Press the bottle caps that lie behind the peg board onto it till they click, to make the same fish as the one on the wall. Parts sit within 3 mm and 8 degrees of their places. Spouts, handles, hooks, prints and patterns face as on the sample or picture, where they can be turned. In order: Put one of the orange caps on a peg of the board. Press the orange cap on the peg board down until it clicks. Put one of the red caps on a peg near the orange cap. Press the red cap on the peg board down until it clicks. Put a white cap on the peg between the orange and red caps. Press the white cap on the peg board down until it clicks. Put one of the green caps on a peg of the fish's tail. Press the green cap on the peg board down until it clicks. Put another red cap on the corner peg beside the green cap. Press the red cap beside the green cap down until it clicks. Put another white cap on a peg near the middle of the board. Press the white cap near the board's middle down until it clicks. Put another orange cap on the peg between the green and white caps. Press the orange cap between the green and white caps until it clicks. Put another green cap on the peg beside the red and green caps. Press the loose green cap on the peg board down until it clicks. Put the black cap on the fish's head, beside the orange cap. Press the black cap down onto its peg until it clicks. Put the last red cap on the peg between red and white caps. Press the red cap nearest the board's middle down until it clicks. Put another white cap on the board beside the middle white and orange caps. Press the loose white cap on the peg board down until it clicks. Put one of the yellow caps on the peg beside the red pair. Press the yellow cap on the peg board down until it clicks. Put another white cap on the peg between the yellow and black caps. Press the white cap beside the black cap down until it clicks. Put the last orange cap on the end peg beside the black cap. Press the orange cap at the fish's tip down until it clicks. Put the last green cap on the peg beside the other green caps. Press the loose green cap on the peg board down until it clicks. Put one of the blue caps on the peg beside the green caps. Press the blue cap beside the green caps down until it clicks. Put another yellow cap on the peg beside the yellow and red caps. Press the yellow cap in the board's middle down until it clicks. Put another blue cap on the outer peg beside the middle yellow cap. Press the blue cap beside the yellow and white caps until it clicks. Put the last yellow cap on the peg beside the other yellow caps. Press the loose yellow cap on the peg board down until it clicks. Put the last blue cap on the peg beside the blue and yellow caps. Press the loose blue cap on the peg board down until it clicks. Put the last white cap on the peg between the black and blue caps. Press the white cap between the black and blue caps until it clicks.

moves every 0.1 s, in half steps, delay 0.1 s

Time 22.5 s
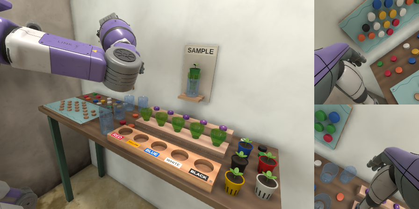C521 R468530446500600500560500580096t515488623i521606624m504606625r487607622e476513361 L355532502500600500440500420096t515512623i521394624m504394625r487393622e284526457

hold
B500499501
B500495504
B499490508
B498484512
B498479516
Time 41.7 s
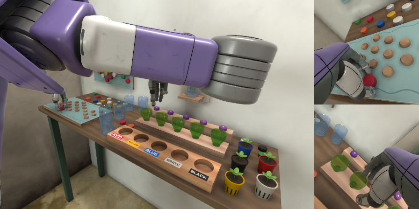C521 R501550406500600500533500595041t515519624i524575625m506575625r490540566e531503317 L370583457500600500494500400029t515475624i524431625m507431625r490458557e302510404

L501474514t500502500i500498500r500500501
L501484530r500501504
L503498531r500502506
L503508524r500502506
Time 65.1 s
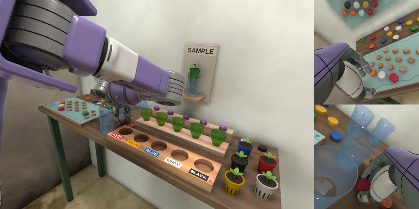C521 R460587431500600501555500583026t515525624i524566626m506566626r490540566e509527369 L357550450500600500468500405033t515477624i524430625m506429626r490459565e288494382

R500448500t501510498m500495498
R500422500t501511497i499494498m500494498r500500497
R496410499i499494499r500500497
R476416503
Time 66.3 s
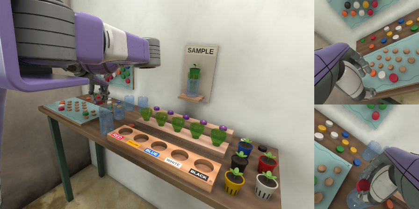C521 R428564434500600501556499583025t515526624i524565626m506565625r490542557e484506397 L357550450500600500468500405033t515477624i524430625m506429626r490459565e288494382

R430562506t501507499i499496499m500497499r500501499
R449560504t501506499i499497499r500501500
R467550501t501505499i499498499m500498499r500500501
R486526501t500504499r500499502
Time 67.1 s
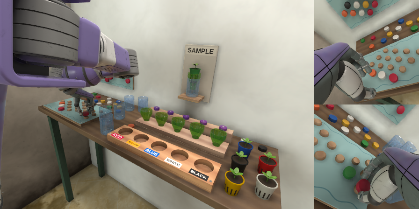C521 R413579435500600501555500583025t515526624i524565625m506565625r490542559e471514399 L357550450500600500468500405033t515477624i524430625m506429626r490459565e288494382

R503510503i499494499r500501498
R503518503t501508498i499495499m500496498
R502520501t500503499i500498499m500499499r500499500
R500520500t500499500i500501500m500501500r500499501
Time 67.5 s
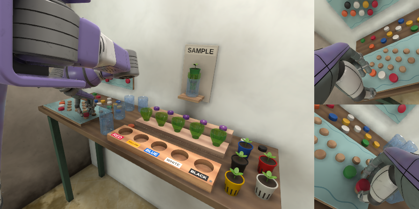C521 R414581435500600501555500583025t515526624i524566626m506565625r490543557e471515399 L357550450500600500468500405033t515477624i524430625m506429626r490459565e288494382

R500514500t500499500i500502500m500502500
Rt500499500i500503500m500502500
R502488501t500498500i500503500m500503500
R503474503
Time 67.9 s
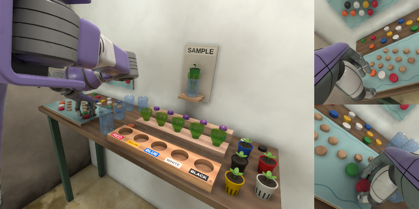C521 R414583435500600501555500583030t515523624i524569625m506568625r490542558e471516399 L357550450500600500468500405033t515477624i524430625m506429626r490459565e288494382

R510474513
R516486524i500501500m500502500r500499503
R516498527t500501500r500499505
R513510519r500499506
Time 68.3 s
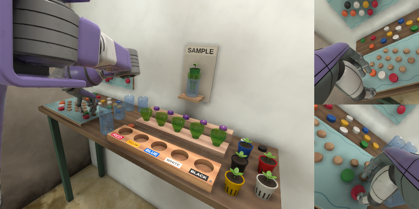C521 R416579439500600501556500583033t515522624i524570625m506570625r490541559e473513399 L357550450500600500468500405033t515477624i524430625m506429626r490459565e288494382

R506520508i499501500r500499505
R502526501
R500528500
R503532500498500499500t501500501
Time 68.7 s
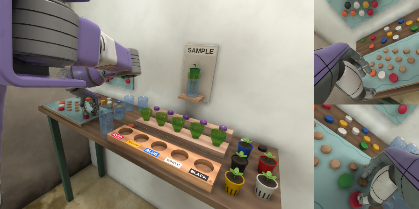C521 R417581440499600501555500583033t514523623i524571625m506571625r490540565e473514398 L357550450500600500468500405033t515477624i524430625m506429626r490459565e288494382

Rt502500501
R504530498t503500502
Rt504500502
hold
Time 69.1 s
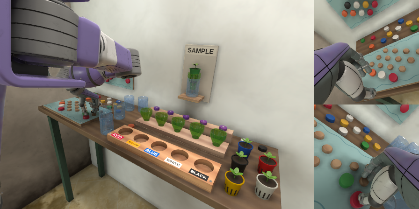C521 R417581441498600499555502583033t513523624i523571625m506571625r490540565e474514398 L357550450500600500468500405033t515477624i524430625m506429626r490459565e288494382

R505524497t505498502i500502500m500502500
R514492499502502494500t505497501
R527456499502504494500t505496501r500500501
R548426496503508497500t501498500
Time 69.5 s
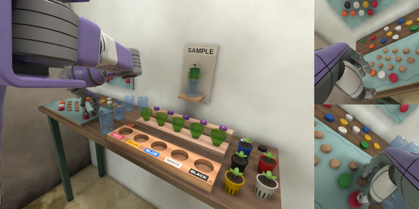C521 R419579440499600499556501583037t517521625i523573625m506573625r490540565e476511399 L357550450500600500468500405033t515477624i524430625m506429626r490459565e288494382

R570424489501512498500t498500499e565462485
R588438483501514498500
R599452476500516500500
R601462473500516500500t499500500
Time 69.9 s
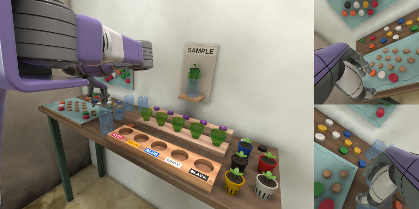C521 R434565438500600500563500578038t516521624i523573625m506573625r490540566e492504393 L357550450500600500468500405033t515477624i524430625m506429626r490459565e288494382

R602474469500516500500
R605482466498516499500
R605488463498514499500
R606494462498514499500
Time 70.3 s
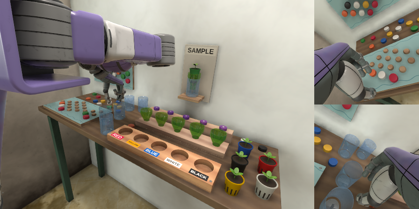C521 R456559431500600500571500570038t515520624i523573625m506573625r490540566e509500381 L357550450500600500468500405033t515477624i524430625m506429626r490459565e288494382

R602498463500512500500
R602500463500512500500
R605502463498512499500
R606504462498512499500
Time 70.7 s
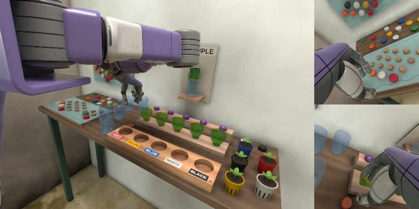C521 R478559423500600500577500563038t515520624i523573625m506573625r490540566e522498363 L357550450500600500468500405033t515477624i524430625m506429626r490459565e288494382

R604504465500512500500
R606504464500512500500
R605506466500512500500
R604508467500512500500
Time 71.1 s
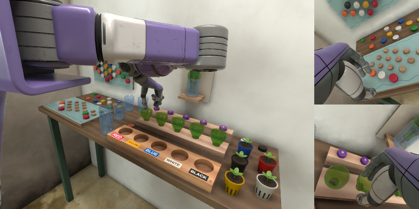C521 R501560416500600500583500556038t515520624i523573625m506573625r490540566e530498342 L357550450500600500468500405033t515477624i524430625m506429626r490459565e288494382

R604508470501512498500
R607506470500512497500
R608506471498512499500
R607508473500514500500e501490449
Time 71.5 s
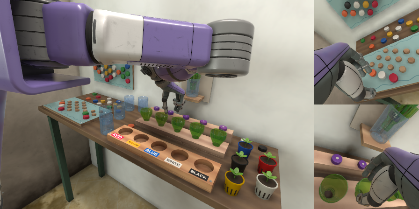C521 R526561408500600500588500548038t515520624i523573625m506573625r490540566e532497327 L357550450500600500468500405033t515477624i524430625m506429626r490459565e288494382

R609508474500514500500
R606508477501514498500
R606510477500514500500
R608510481500516500500
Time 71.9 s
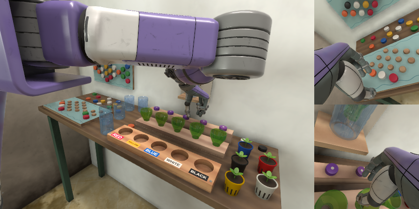C521 R546563404500600500592500540038t515520624i523573625m506573625r490540566e532496320 L357550450500600500468500405033t515477624i524430625m506429626r490459565e288494382

R608510484501516498500
R609514485501518498500
R605518487501518498500
R606522490500518497500
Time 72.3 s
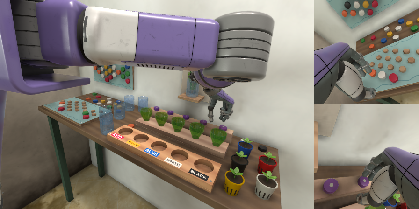C521 R572566400499600500596501527038t515520624i523573625m506573625r490540566e532497322 L357550450500600500468500405033t515477624i524430625m506429626r490459565e288494382

R604530491498520499500e500508552
R597544493500520500500e498516567
R584554497501518498500e493526570
R551562499
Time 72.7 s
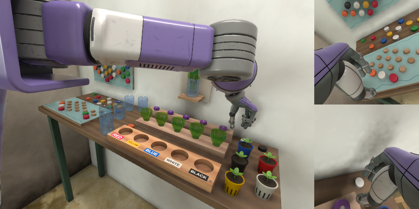C521 R591573398499600500599501514038t515520624i523573625m506573625r490540566e531501335 L357550450500600500468500405033t515477624i524430625m506429626r490459565e288494382

R517558501500504497500
R500538500
R499514502
hold
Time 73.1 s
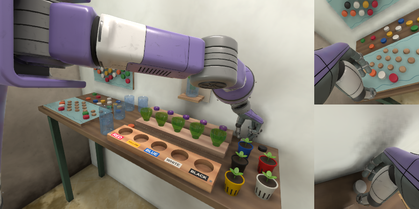C521 R596583398500600500599500511038t515520624i523573625m506573625r490540566e530505339 L357550450500600500468500405033t515477624i524430625m506429626r490459565e288494382

hold
hold
hold
R500512500500510500500
R503522500500518500500t500503500i500497500m500497500
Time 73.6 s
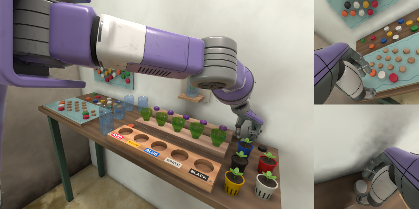C521 R596584398500600500600500508038t515520624i523573625m506573625r490540566e530505340 L357550450500600500468500405033t515477624i524430625m506429626r490459565e288494382

R502524501500514500500t500505500i500495500m500495500
R500518500t500505500i500495500m500495500
R500510500t500505500i500496500m500496500
Rt500503499m500498499r500500499
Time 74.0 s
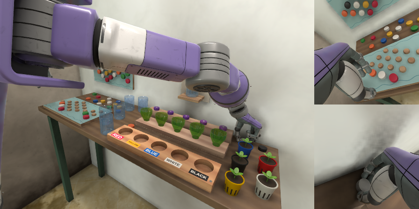C521 R596588398500600500600500502027t516526625i524567626m506567625r490540566e528508344 L357550450500600500468500405033t515477624i524430625m506429626r490459565e288494382

Rt500507498i500496499m500496498r500501498
R500496500t500511497i499495498m500495498r500500497
R500472500r500500497
R496446499t501510498i499495499r500500497
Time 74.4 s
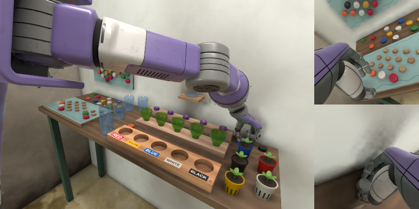C521 R596584398500600500600500502024t515527624i523567625m506566625r490540563e529507343 L357550450500600500468500405033t515477624i524430625m506429626r490459565e288494382

R480428496500496500500r500500497
R457424495500492500500m500495499r500500497
R433434496500486500500r500501497
R411448500500480500500
